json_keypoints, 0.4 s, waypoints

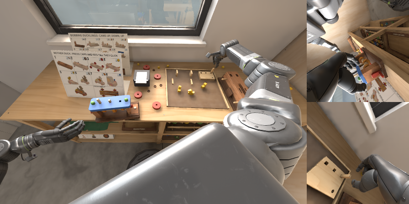R 447 -777 106, -16 -31 -94, 89 -46 0, 15, tips 15 26 124, 15 68 125, 7 43 74, -10 40 66, -21 39 60. L 415 221 114, 70 -65 -31, 70 71 10, 59, tips 15 -10 124, 22 -84 125, 4 -84 125, -12 -85 122, -27 -86 109. Base. Head -27 55. Camera 64 -34 604, 49 -26 -83, -46 -89 1
{"right": {"points": [465.5, -740.3, 218.4, 431.2, -769.4, 105.8, 462.0, -785.4, 105.9], "thumb": [14.8, 25.8, 124.4], "index": [15.3, 67.6, 125.3], "middle": [6.6, 43.3, 74.2], "ring": [-10.0, 40.2, 65.9], "little": [-21.1, 39.3, 59.5]}, "left": {"points": [330.9, 298.2, 150.9, 442.4, 248.6, 118.0, 386.9, 192.5, 110.1], "thumb": [14.6, -9.7, 124.1], "index": [21.5, -84.1, 125.0], "middle": [4.3, -83.9, 124.9], "ring": [-12.4, -85.0, 121.5], "little": [-27.2, -86.4, 109.1]}, "base": [0.0, 0.0, 0.000], "head": [-0.475, 0.968]}

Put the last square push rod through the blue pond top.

{"right": {"points": [464.1, -742.0, 192.7, 429.1, -768.5, 79.7, 459.1, -785.7, 79.7], "thumb": [14.9, 26.5, 123.5], "index": [15.2, 67.4, 125.3], "middle": [6.5, 43.4, 74.4], "ring": [-10.0, 40.3, 66.1], "little": [-20.8, 39.3, 59.5]}, "left": {"points": [330.8, 298.1, 150.9, 442.4, 248.5, 118.1, 386.8, 192.3, 110.1], "thumb": [14.9, -10.3, 124.7], "index": [21.4, -83.6, 125.4], "middle": [4.3, -83.8, 125.0], "ring": [-12.4, -84.8, 121.5], "little": [-27.1, -86.4, 109.1]}, "head": [-0.476, 0.967]}
